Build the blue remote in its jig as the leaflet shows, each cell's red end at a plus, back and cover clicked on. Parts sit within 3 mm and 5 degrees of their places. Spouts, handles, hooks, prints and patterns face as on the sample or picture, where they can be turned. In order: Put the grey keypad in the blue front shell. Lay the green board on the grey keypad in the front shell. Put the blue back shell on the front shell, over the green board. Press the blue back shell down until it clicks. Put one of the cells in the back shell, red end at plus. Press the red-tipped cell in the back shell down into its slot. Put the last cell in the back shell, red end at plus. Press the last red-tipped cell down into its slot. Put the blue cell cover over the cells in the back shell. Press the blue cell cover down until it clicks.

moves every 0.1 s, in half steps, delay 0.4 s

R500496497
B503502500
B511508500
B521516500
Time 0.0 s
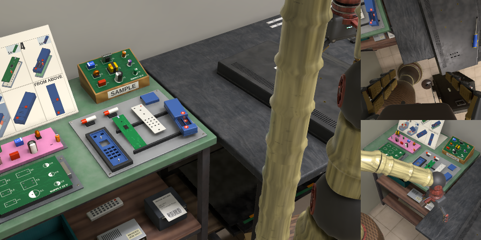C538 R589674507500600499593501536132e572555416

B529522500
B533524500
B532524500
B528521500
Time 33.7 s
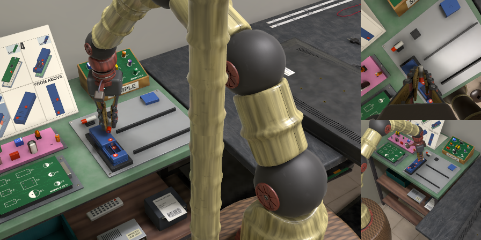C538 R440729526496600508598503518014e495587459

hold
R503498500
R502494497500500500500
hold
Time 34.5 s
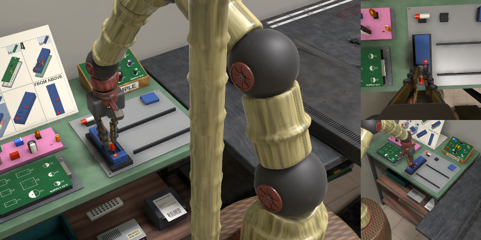C538 R442730512494599510584499554014e496583453

R501506498
R502514497
R502516497499500502500
R504516498494500498500
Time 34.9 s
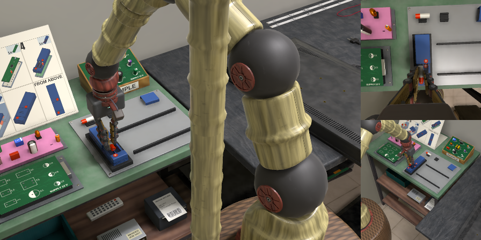C538 R442730512494599510584499554014e496583454

R503510502489500495500
R500510503487500491500
R500506503489500492500
R500500500494500495500
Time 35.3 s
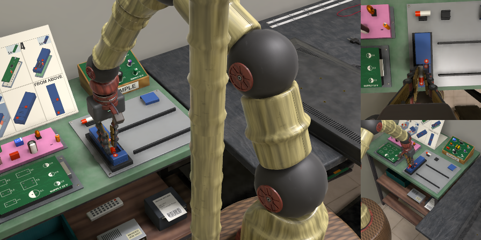C538 R442733512494599509584500554014e494586456

hold
R504498498
hold
hold
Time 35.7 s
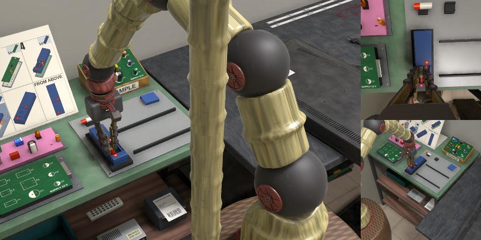C538 R441736513500600500584500554014e491590459

hold
R503498500500500500506
hold
hold
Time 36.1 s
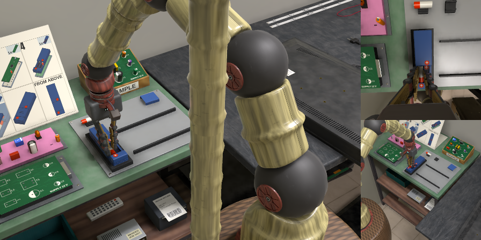C538 R442736513500600500584500555014e491590459

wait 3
R502492497
R502486497
R504480498
R504480498
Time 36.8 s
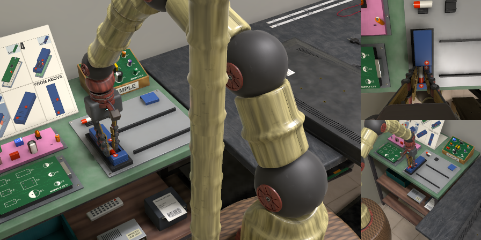C538 R442736513501600500584500554020e491590460

R504484498499500502480
R501488498
R503490500
hold
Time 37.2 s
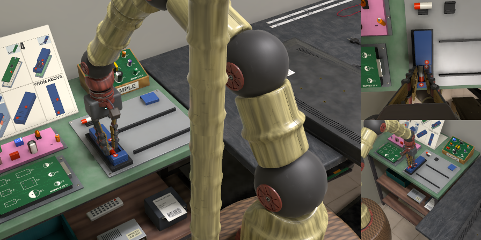C538 R442734513500600500584500554020e492589459

hold
hold
R501500498
R501504498
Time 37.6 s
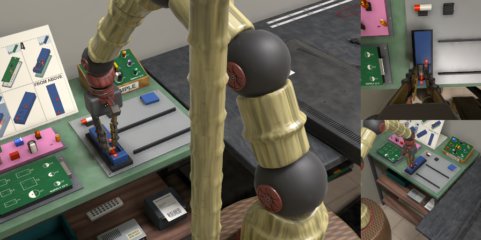C538 R442732513500600499584500554015e493587458

R503510500
R503518500
R504522498
R504526498
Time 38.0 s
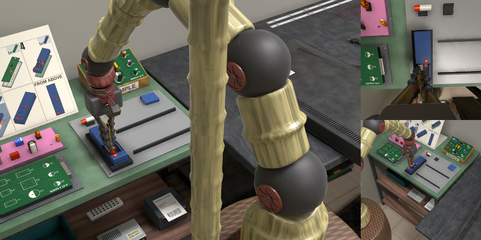C538 R442732513500600499584500554000e492588458

R504526498
R504530498
R504532498
Re481516516
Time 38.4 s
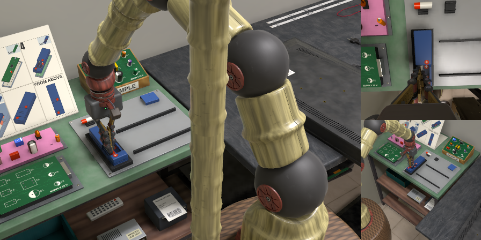C538 R442735513500600500584500554000e491590460

hold
hold
hold
R504520498
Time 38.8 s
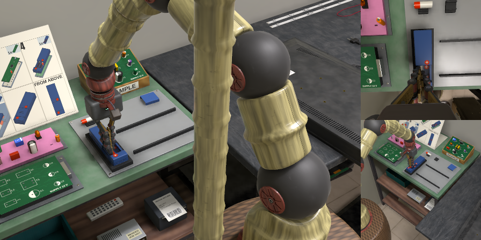C538 R442735513500600499584501554000e491591461

R504504498
R504480498
R500460503500494500524
R493460520500474500500
